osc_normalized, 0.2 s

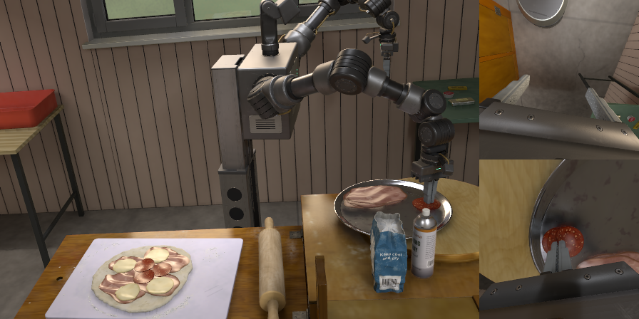R 573 -498 155, -4 -3 -100, -84 -54 5, 2. L 477 297 308, 0 0 -100, 0 100 0, 110. Base. Camera 378 -1934 978, -22 88 -43, 98 20 -9

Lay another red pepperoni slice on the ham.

[-0.004, -0.002, 0.027, 0.000, 0.000, 0.000, 1.00, 0.000, 0.000, 0.000, 0.000, 0.000, 0.000, -1.00, 0.000, 0.000, 0.000]
